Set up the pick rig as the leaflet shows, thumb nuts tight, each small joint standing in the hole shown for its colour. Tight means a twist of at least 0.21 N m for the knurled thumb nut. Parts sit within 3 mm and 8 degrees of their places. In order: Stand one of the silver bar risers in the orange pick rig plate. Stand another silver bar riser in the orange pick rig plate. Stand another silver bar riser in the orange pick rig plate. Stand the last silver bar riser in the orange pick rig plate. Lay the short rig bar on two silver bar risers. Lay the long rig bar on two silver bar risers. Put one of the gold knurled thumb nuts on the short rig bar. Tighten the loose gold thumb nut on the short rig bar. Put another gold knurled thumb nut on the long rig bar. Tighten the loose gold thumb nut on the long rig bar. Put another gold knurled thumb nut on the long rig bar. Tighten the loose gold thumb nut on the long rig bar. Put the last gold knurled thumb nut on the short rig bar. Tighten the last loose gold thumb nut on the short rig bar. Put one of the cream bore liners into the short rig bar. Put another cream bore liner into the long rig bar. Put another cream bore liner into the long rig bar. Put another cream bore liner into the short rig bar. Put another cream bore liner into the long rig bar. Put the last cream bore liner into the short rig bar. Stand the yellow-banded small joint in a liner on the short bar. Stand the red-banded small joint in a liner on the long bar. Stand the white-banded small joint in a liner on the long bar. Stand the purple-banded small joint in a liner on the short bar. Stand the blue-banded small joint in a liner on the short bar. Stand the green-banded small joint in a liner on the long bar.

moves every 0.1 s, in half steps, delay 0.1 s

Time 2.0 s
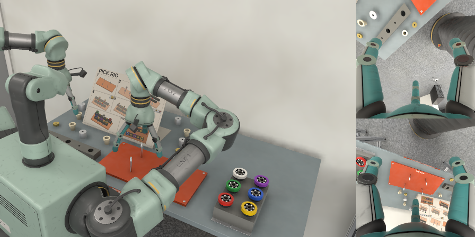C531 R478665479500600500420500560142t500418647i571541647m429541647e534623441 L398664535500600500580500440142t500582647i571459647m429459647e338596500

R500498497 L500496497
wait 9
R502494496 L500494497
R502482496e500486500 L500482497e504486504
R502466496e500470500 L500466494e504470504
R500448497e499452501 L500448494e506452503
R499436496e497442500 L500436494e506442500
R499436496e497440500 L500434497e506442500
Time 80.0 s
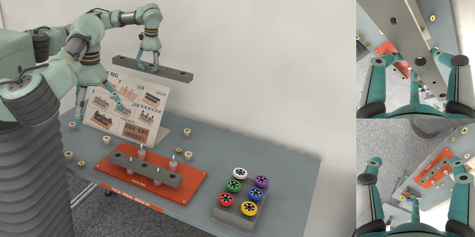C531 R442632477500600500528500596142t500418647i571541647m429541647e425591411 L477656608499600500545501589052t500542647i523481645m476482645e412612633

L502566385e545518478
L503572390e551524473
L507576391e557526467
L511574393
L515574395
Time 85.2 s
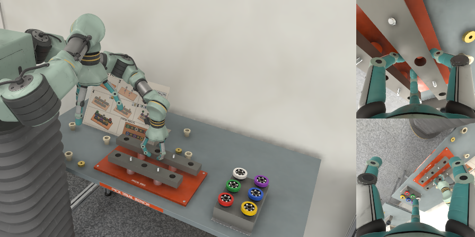C531 R442632477500600500528500596142t500418647i571541647m429541647e425591411 L490726547500600502545498589050t500541647i522481644m478481644e445648597

L496500498t500501500i501500500m499500500
Lt500502500i502499500m497499500
L497496500t500503500i504498500m496498500
L497478500500498500500t500503500i504498501m496498501
L497452500t500499500i503505503m497504503
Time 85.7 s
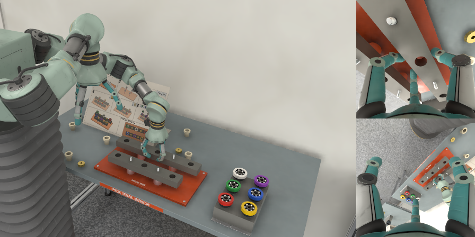C531 R442632477500600500528500596142t500418647i571541647m429541647e425591411 L489727546500600502545498589057t500545647i524479644m475479644e445648597

L497422500500494500500t500499500
L496404498500492500500t500499500m500505502
L496406498500492500500t500498500i500502500m500502500
L496424498500492500500t500491498i492505497m508505497
L499454499t500496500i499501500m502502500
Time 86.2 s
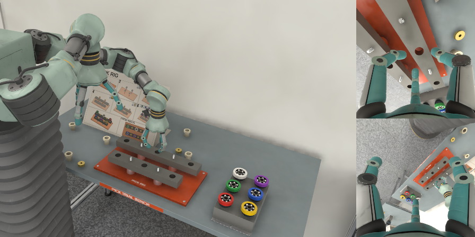C531 R442632477500600500528500596142t500418647i571541647m429541647e425591411 L489711546500600502541499591055t500544647i526484647m473484647e446639600

L499478499t500490500
Lt500498500i499501500m501501500
L496496498t500491498i490506496m510506496
Lt500495500i501499500m499499500
Lt500496501 B500499501
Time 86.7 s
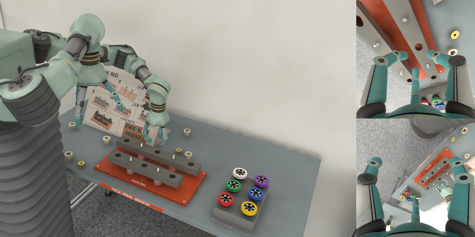C531 R442632477500600500528500596142t500418647i571541647m429541647e425591411 L489707546500600502540499592036t500533646i520489645m480489644e446638601

Lt500498501 B496493508
B491480521
B484465537
B479452549
B476445557
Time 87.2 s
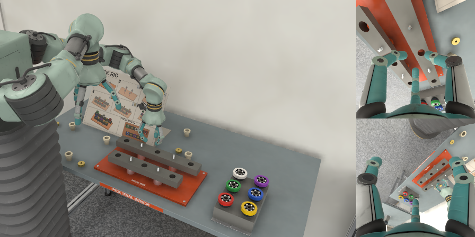C531 R440633478499600499523501597142t500418647i571541647m429541647e425591409 L483708549499600501535499594043t500530647i525485646m475485646e436638600

B475442559
B477446556
L507504505 B480455547
B486468534
B492483518
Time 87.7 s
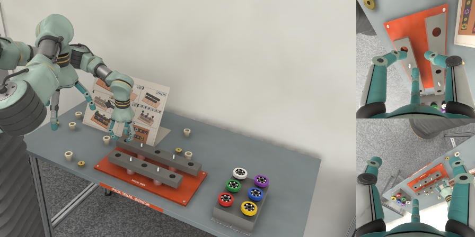C531 R423632469500600501505499600142t500418647i571541647m429541647e423591402 L452706548500600502517498599043t500530647i525485646m475485646e399638591

hold
hold
hold
hold
hold
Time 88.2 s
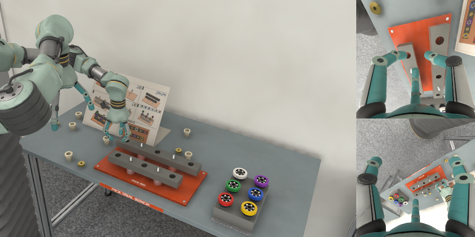C531 R423633470499600500502500600142t500418647i571541647m429541647e423591402 L449707550499600501514499599043t500530647i525485646m475485646e393638590

hold
hold
hold
hold
hold
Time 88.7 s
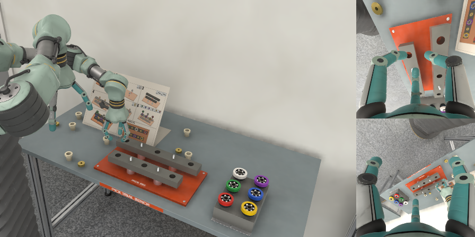C531 R422632469500600500502500600142t500418647i571541647m429541647e423591401 L449707549499600502514499599043t500530647i525485646m475485646e393638589

hold
L478502493500512500500
L458508487500526500500
L430518482500544500500
L410522478500554500500
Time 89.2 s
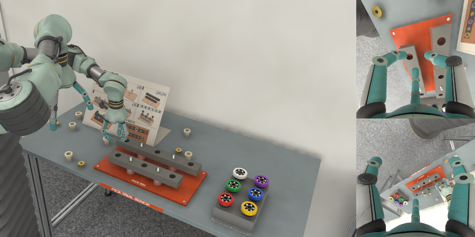C531 R422632469500600500502500600142t500418647i571541647m429541647e423591401 L446708548499600501519499598043t500530647i525485646m475485646e391638590

L394528478500564500500
L384532476500568500500
L381536476500568500500
L385540477500566500500
L400550482500562500500
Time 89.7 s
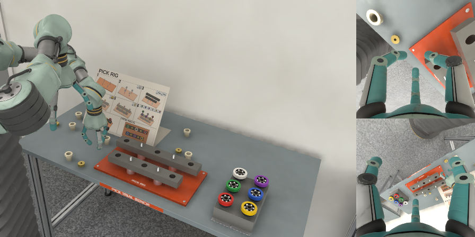C531 R422632469500600500502500600142t500418647i571541647m429541647e423591401 L422715543500600502565498576043t500530647i525485646m475485646e380640597

L419560487500556500500
L448562493500538500500
L475554496500520500500
L494534497
hold
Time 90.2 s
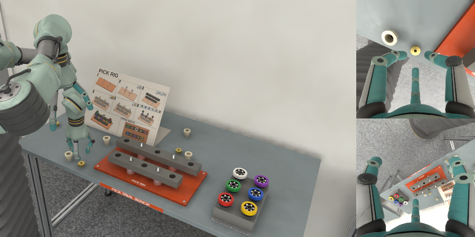C531 R422632469500600500502500600142t500418647i571541647m429541647e423591401 L409727541501600502585498553043t500530647i525485646m475485646e376644598

L499502499
hold
hold
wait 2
L499510499499500501500
L499526501
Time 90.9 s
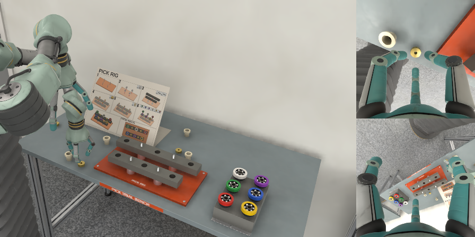C531 R422632469500600500502500600142t500418647i571541647m429541647e423591401 L409729541501600502585498552043t500530647i525485646m475485646e376645597

L497540500
L497544500499500501500t500496500i497502500m503502500
L497540497t500488500i490506500m510506500
L499532499t500495500i497502500m503502500
L499518499t500496499i494504498m506504498
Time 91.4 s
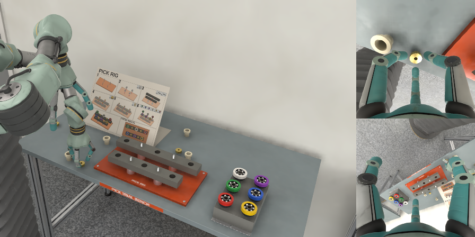C531 R422632469500600500502500600142t500418647i571541647m429541647e423591401 L409738542500600500585500552031t500523647i521488647m479488647e376650596

Lt500493497i490506496m510506496
Lt500488495i485509493m515509493
Lt500489496m513507494
hold
L499494499i488507494
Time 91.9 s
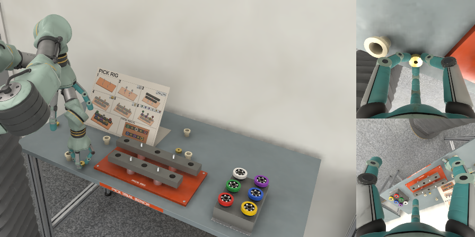C531 R422632469500600500502500600142t500418647i571541647m429541647e423591401 L409739542500600500585500552024t500521646i517490646m482490645e376650595

L497476497
L501452499500496500500e507472510
L522428507500474500500
L549414515500448500500
L577410519501420499500
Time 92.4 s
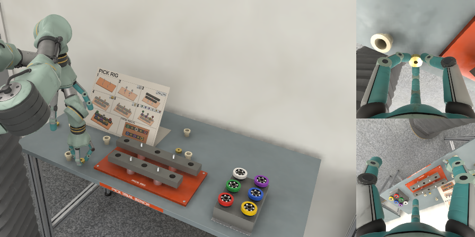C531 R422632469500600500502500600142t500418647i571541647m429541647e423591401 L411732542500600500581500559024t500520646i517490646m482490645e377645597

L593412519500406500500
L603418509500396500500
L608422500500392500500
L613428484500392500500
L612434474500394500500
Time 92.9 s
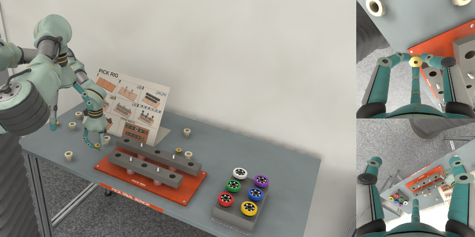C531 R422632469500600500502500600142t500418647i571541647m429541647e423591401 L430716545500600500530500596024t500520646i517490646m482490645e382642595

L612440463500398500500
L610446455501406499500
L606462447501426499500
L596482445501448499500
L567512458501472499500
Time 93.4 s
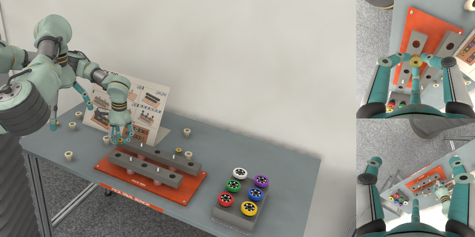C531 R422632469500600500502500600142t500418647i571541647m429541647e423591401 L457704537499600500454500589024t500520646i517490646m482490645e402643578

L539528475501486499500
L513528491
hold
Li488508494m513505494
hold
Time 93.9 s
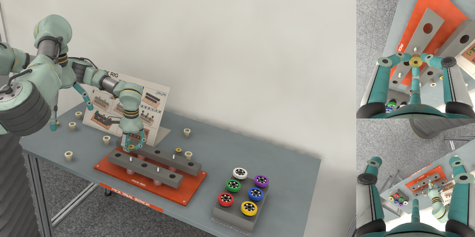C531 R422632469500600500502500600142t500418647i571541647m429541647e423591401 L464708533500600500446500584024t500520646i517490646m482490645e406645572

hold
hold
hold
hold
hold
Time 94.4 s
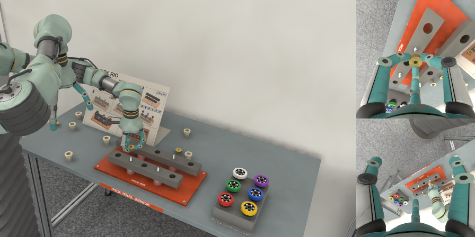C531 R422632469500600500502500600142t500418647i571541647m429541647e423591401 L464708533500600500446500584024t500520646i517490646m483490645e406645572

L496506498500484500500
L496518496500470500500
L496530496500462500500
L496534496500466500500
L496530498500476500500
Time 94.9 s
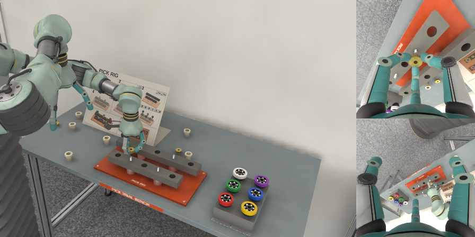C531 R422632469500600500502500600142t500418647i571541647m429541647e423591401 L464713532500600500432500573024t500520646i517490646m483490645e405649571

L497524497500486500500
L497520497
L497520497
L496520498
L496518498
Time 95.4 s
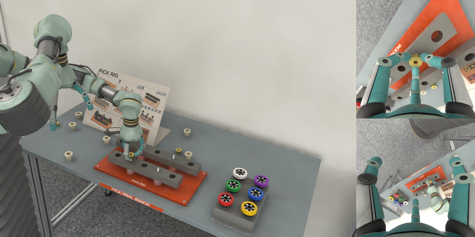C531 R422632469500600500502500600142t500418647i571541647m429541647e423591401 L464718532499600500427500568024t500520646i517490646m483490645e404653570

L497512497
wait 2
R497498497
Li487507494m512507494
L497500497500508500500t500489496i485508493m514508493
L497500497500550500500t500488495i484509492m516509492
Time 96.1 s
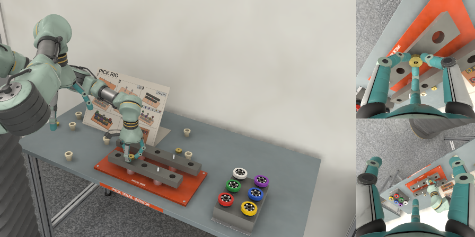C531 R422632469500600500502500600142t500418647i571541647m429541647e423591401 L464720533500600500427500568024t500520646i517490646m483490645e404653569

L497500497500598500500
L497498497500636500500
L497498497500648500500t500487494m518507492
L497498497500652500500
L497498497500652500500
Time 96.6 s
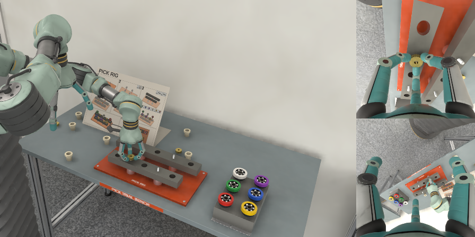C531 R422632469500600500502500600142t500418647i571541647m429541647e423591401 L464720532499600500497500600024t500521646i516490645m482491645e406648571

L497498497500652500500
L497498497500652500500
L497498497500650500500
L499498496499650499500
L499498496499650499500
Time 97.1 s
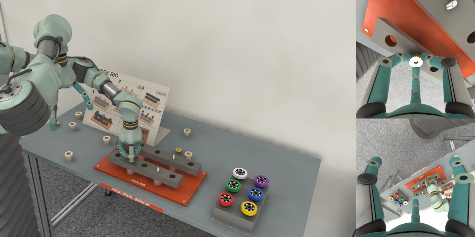C531 R422632469500600500502500600142t500418647i571541647m429541647e423591401 L464720533500600501589500546023t500520646i517490646m483491645e408641571

L499498496500652500500
L499498496500652500500i484511491m516507492
L499498496500650500500
L497498497500650500500
L496498496500650500500
